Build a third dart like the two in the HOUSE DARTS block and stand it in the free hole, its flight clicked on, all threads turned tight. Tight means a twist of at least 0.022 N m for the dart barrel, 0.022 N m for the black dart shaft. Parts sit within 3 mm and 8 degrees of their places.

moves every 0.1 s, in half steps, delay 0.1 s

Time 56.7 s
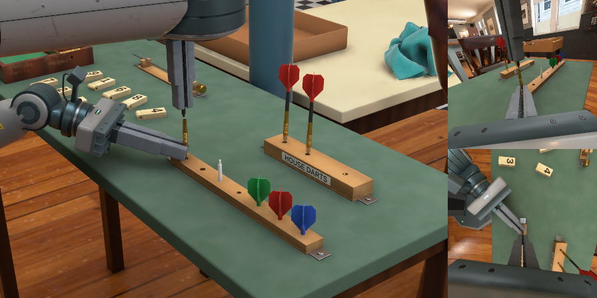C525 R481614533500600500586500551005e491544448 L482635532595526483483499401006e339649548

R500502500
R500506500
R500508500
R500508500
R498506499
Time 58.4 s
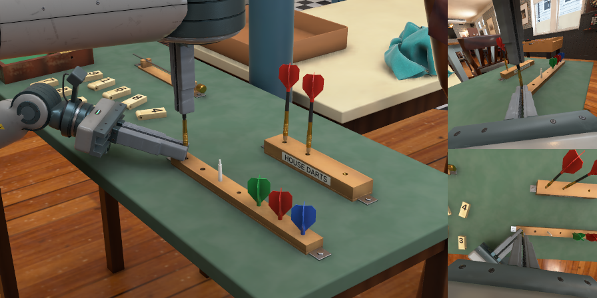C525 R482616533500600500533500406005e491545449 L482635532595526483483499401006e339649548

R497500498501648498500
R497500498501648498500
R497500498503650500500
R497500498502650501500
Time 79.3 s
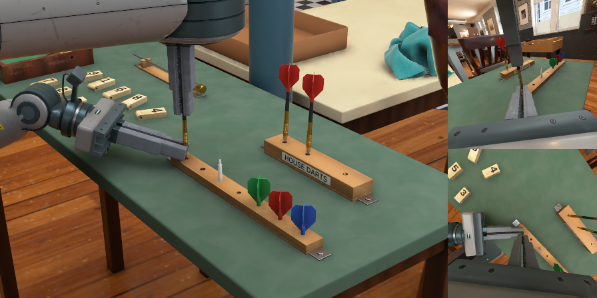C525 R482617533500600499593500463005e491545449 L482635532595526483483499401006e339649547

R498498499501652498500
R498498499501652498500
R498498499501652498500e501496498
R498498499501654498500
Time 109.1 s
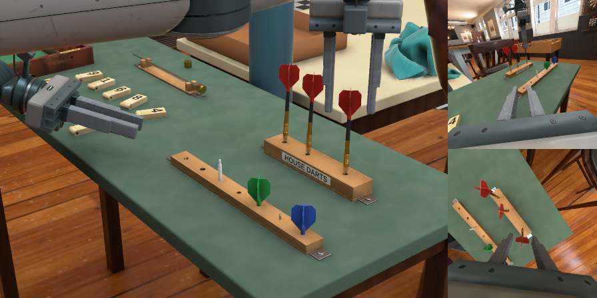C525 R546608510500600500599500483052e492542444 L462625536595526484483500401024e323647552

hold
hold
hold
hold
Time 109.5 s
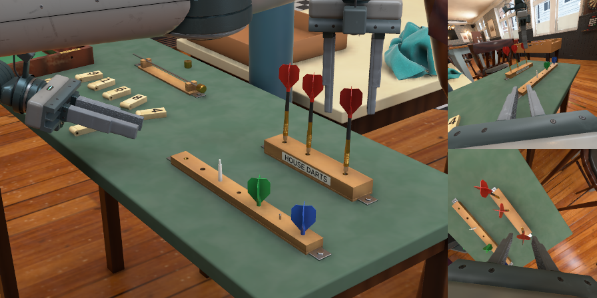C525 R546608510501600500599500483052e493542444 L462625536595526484483500401024e323647552

R497482498
R497466498
R498440499
R496424499
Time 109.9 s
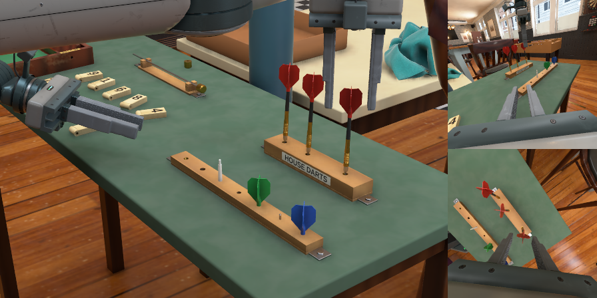C525 R546605510500600500599500483052e493541443 L462625536595526484483500401024e323647552

R492412497
R485410491
R470416479
R459426468
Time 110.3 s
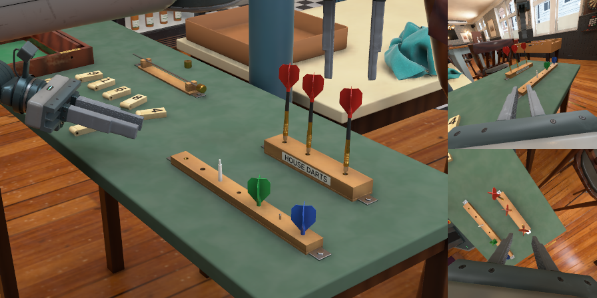C525 R545592510501600500599499483052e492535443 L462625536595526484483500401024e323647552

R456444466
R461460469
R472478481
hold
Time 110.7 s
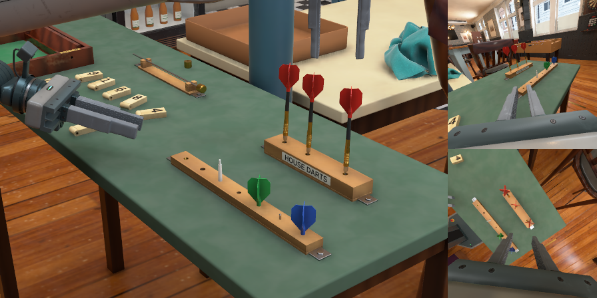C525 R539583505501600500599499483052e494529433 L462625536595526484483500401024e323647552

hold
hold
R497496498
hold
hold
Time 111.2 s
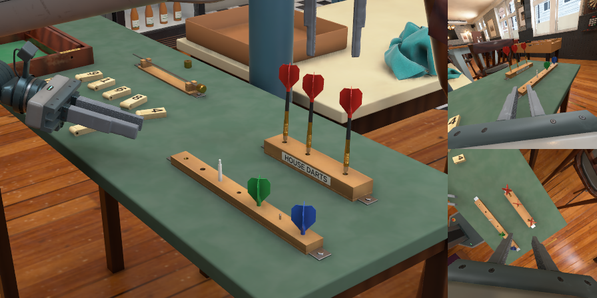C525 R538583505501600500599499483052e494529433 L462625536595526484483500401024e323647552

hold
hold
hold
hold
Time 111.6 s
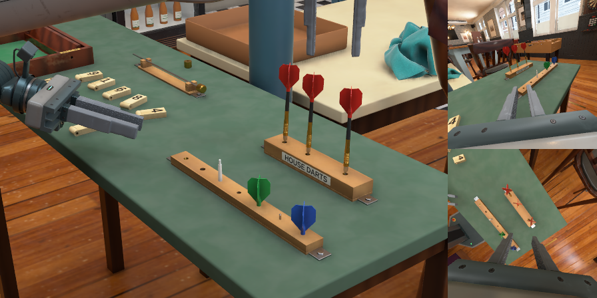C525 R538583504500600500599500483052e494529433 L462625536595526484483500401024e323647552

hold
hold
hold
hold
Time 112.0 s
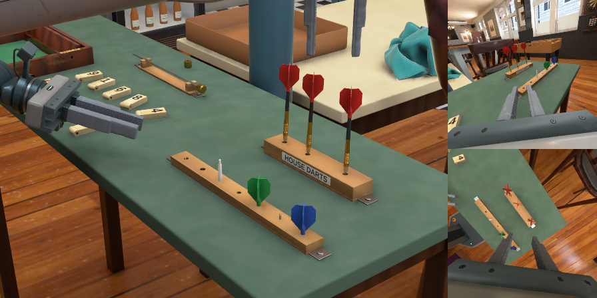C525 R538583504500600500599500483052e494529433 L462625536595526484483500401024e323647552

done
